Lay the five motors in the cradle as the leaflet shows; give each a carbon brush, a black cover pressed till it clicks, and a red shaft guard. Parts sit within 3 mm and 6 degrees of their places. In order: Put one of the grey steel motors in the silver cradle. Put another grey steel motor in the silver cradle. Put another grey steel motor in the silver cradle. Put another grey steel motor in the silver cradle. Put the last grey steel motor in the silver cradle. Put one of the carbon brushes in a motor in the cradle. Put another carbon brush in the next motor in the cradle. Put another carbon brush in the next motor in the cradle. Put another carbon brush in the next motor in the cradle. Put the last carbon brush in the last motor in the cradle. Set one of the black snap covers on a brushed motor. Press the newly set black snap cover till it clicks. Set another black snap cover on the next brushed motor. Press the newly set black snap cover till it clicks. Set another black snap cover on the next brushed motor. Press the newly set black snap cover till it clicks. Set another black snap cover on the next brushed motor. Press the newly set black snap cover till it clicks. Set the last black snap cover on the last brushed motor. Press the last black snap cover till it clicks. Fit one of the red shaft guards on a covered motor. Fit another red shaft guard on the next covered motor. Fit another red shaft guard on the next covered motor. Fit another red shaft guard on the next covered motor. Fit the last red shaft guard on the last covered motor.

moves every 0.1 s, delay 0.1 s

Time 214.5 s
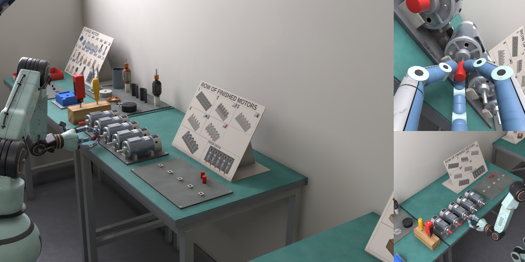C521 R397716797583511555553450431010t500489646i512508646m489506646e358628732

hold
hold
R500500499
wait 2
R503500502i492496496m508497496
R507500504
R509500505
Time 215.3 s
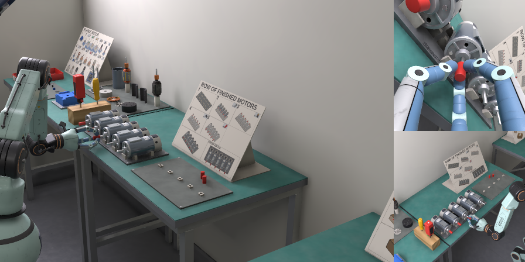C521 R397716797583511555553450431010t500489646i512508646m489507646e358629732

R509500505
R506500503
R502500501
hold
hold
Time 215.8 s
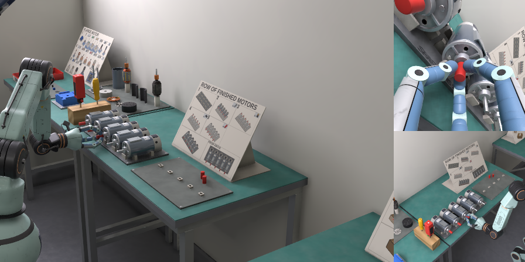C521 R400716799583511555553450431010t500489646i512508646m489507646e360629732

Rt500503498i496498498m504498498
Rt500499500i500499500m501500500
Rt500498500i502501500m498501500
Rt500496500i504502500m496502500
Rt500491500i507505500m493504500
Rt500491500i507504500
Rt500494500i503502500
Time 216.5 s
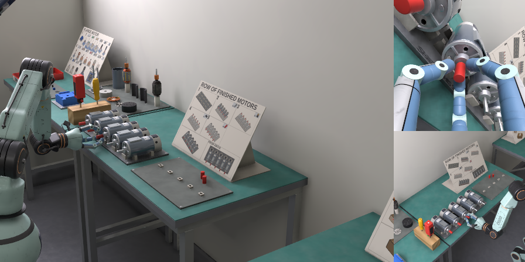C521 R400716799583511555553450431025t500480646i519511646m483510646e360629732

hold
R497500498
R491500494
R484500490i500500501
R479500487
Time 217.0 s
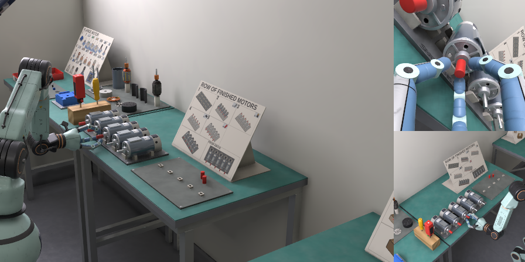C521 R397716797583511555553451431028t500478646i519511646m481511647e358628732

R483491482498500502500
R496476475496499505500
R509467468494499508500
R517466463493499510500
R524471461493499511500
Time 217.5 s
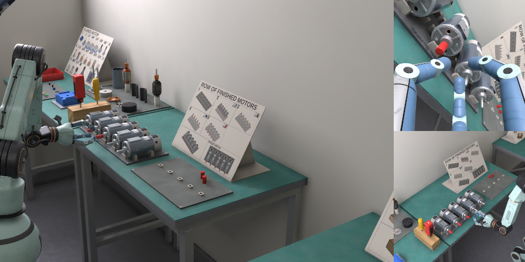C521 R396704782580524555559451436028t500478646i519512647m481511647e360608717

R531477462493499512500
R538482465493499513500
R542487468494498513500
R545491471494498512500
R548493474494498512500
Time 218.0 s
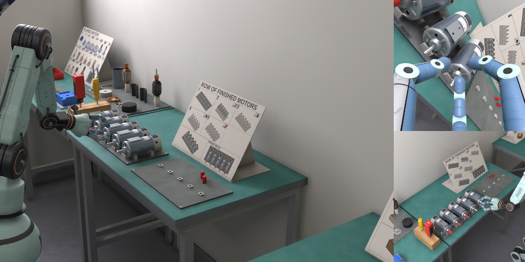C521 R416696764570548554572459444028t500478646i519512647m481511647e372590688

R548494475494497512500
R548495476494497511500
R548497476493497511500
R548499475491497512500
R548501473491497513500
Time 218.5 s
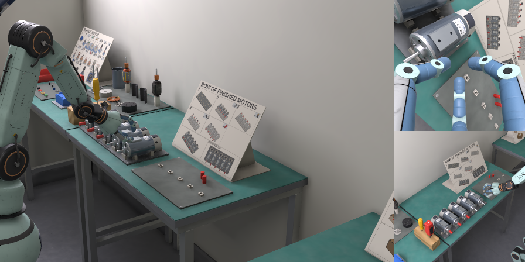C521 R442695750554568550583469453028t500478646i519512647m481511647e376586673

R547504472490498513500
R547506472489499514500
R545508474489499514500
R545510474488499515500
R545510475488500515500
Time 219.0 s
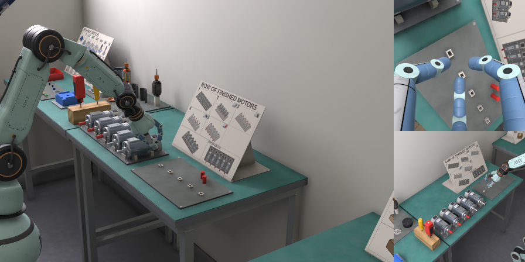C521 R467699736531588535591483461028t500478646i519512647m481511647e389591675

R545510478488501514500
R547510479488500514500
R548510479488500513500
R549510478487500511500
R546509476487499510500
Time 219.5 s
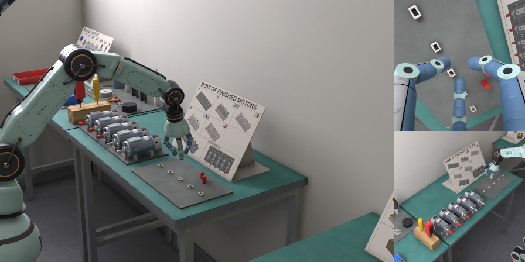C521 R492704723508599513593498463028t500478646i519512647m481511647e413611681

R543508474488500510500
R535507473489500508500
R526506475491500506500
R516503482494500504500
R506501492
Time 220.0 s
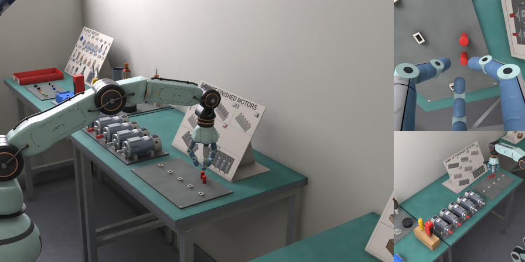C521 R509708709493600495593505462028t500478646i519512647m481511647e432637682

hold
hold
hold
R501500501
R501502501
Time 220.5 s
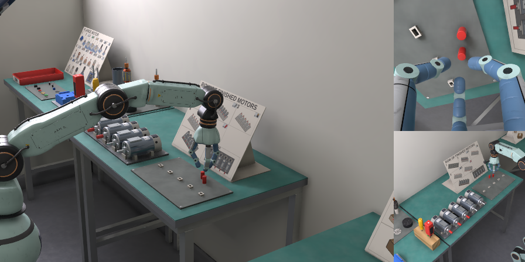C521 R509708708493600495593505463028t500478646i519512647m481511647e432638682

R500515500
R501527500
R501530500
R501525500
R500514500
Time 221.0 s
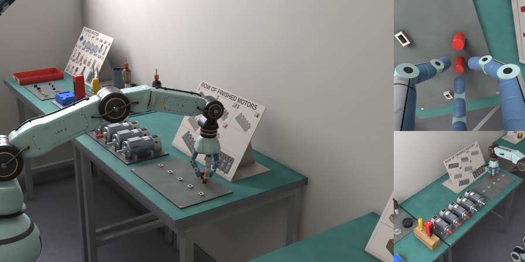C521 R509719708493600495593505463028t500478646i519512647m481511647e433641683

hold
hold
R500500500
Rt500504501i495497500m504497500
hold
Rt500505500i495497500m504497500
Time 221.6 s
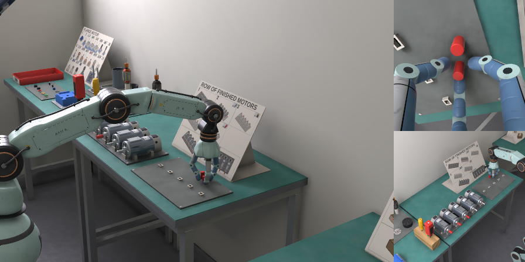C521 R509721708493600495593505463025t500480647i518510647m482510647e433642683

Rt500506500i495497500m505497500
Rt500506500i495497500m505498500
Rt500505500i495497500m505497500
Rt500506500i495497500m505497500
Rt500503498i496497497m504498498
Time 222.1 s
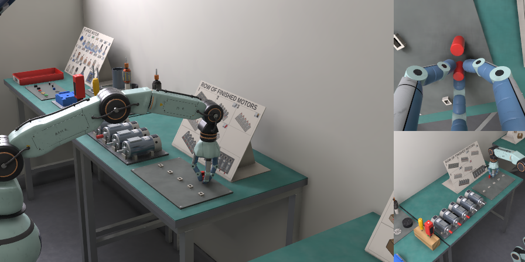C521 R509720708493600495593505463012t500486647i512507648m488507648e433642683

Rt500506496i491495494m508495495
Rt500507495i490494493m509494493
R500500500i491495495m508495495
R500495500i492495496
R500489500t500507497
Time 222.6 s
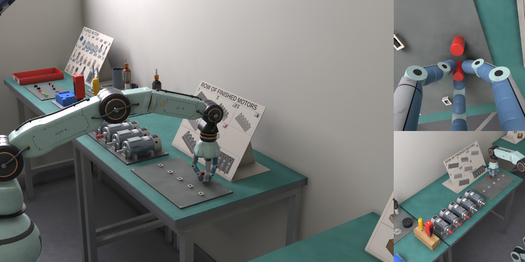C521 R509720708493600495593505463010t500487646i510507647m489506646e433641683

R500483500
R498479503
R489481517501500499500
R479485532503501497500
R472486538506501496500
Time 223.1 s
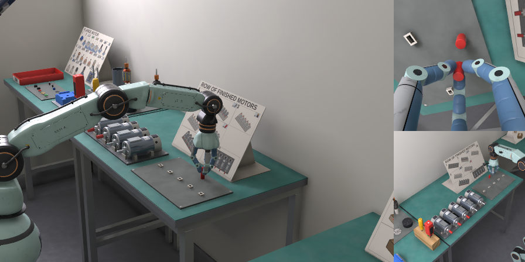C521 R506711713494600496593504462010t500487647i511507647m489506646e428633685

R467484537508501495500
R463481532510501493500
R461479527512500491500
R462480521514500490500
R463482518515500489500
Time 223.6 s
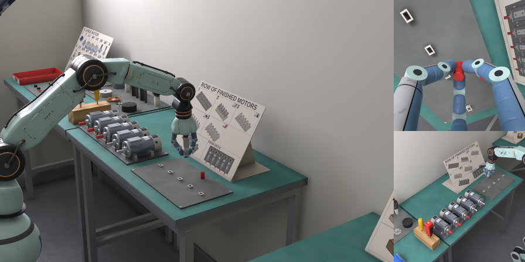C521 R488702732508599514592498462010t500487647i511507647m489506646e408607683

R463486517514500489500
R461489518513500488500
R459493520513500488500i493494495m507495496
R456495521512501488500
R453497521512502487500
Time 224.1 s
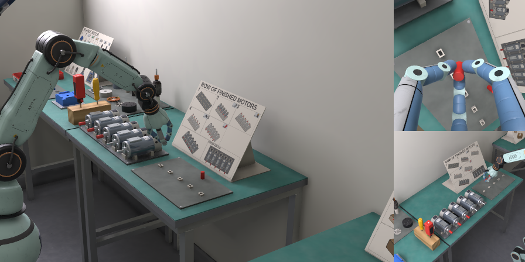C521 R467695743530588538591487459010t500487647i511506647m489506646e387591676

R451499521511502487500
R450502519509502488500
R449504517508503489500
R447505515507503489500
R446505513506503488500
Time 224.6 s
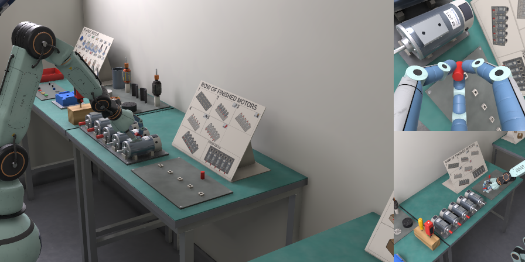C521 R440695753550570550584475452010t500487647i511506646m489506646e375586673

R448506511506503488500
R449507510506503487500
R452508512506503485500
R457509515506503484500
R466513519507503483500
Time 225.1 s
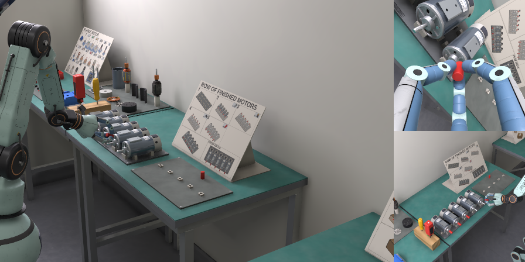C521 R413698759569549553572460444010t500487647i511506646m489506646e370591689

R475517523508502483500
R485526525509502484500
R494534525509503486500i493495497m507494496
R499535520508502489500
R501530513506501491500
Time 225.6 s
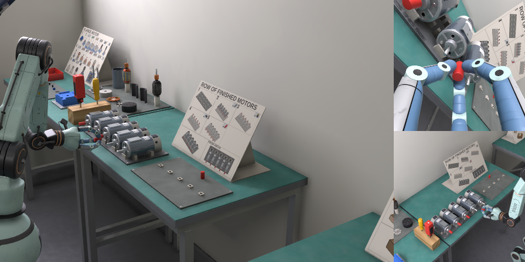C521 R403710771581520555556451434010t500487647i511506646m489506646e364616723

R502518506
hold
hold
R500500500500500500500
R501500501500500499500
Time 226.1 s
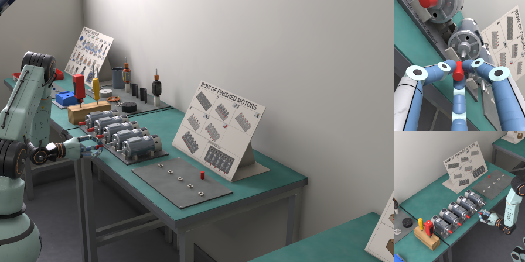C521 R403716773583513555553450431010t500487647i511506647m489506646e364623728

R505499503502500497500
R509499505504500495500
R509499505
R506500504
R504500503
